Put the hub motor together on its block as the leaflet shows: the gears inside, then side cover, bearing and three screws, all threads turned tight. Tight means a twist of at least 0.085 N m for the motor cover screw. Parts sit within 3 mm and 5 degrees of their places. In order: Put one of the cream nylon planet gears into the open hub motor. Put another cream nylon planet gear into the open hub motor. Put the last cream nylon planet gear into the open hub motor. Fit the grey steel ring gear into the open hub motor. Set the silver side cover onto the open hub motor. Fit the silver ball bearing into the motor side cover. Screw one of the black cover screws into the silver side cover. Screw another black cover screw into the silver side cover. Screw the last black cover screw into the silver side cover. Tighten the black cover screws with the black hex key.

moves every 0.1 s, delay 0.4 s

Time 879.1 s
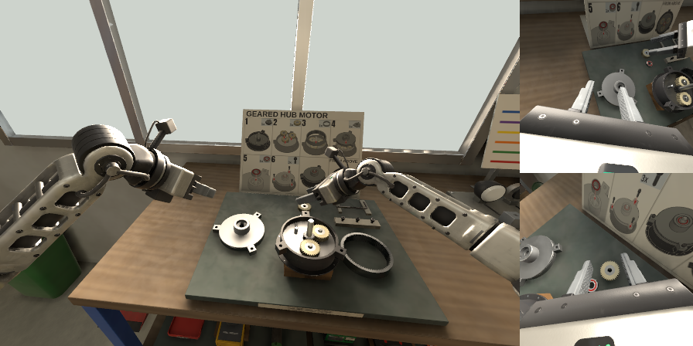C530 R533594375444567548565500576052e593560282 L468567346539570559584500445044e398570280

R501508499
R501513499
R501516499
R500513500
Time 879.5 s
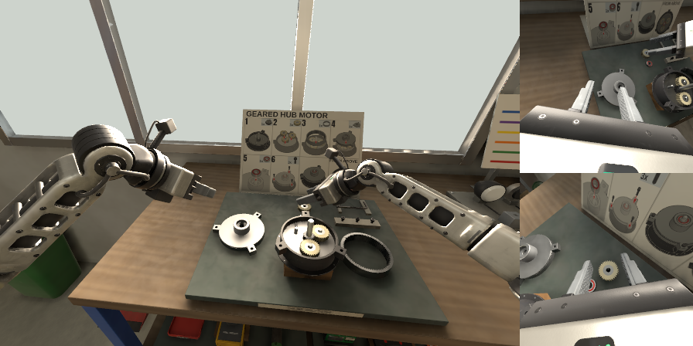C530 R533595375443567548565500576052e593560282 L468567346539570559584500445044e398570280

R500508500
hold
R500501500
R500500500500501500474
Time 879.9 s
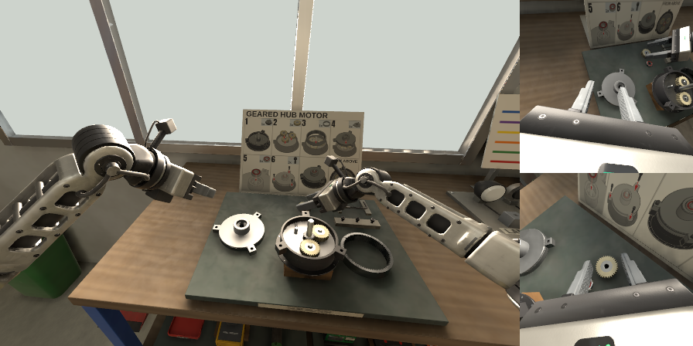C530 R533601375443567548565500576052e592563282 L468567346539570559584500445044e398570280

hold
R500500500500500500500
hold
hold
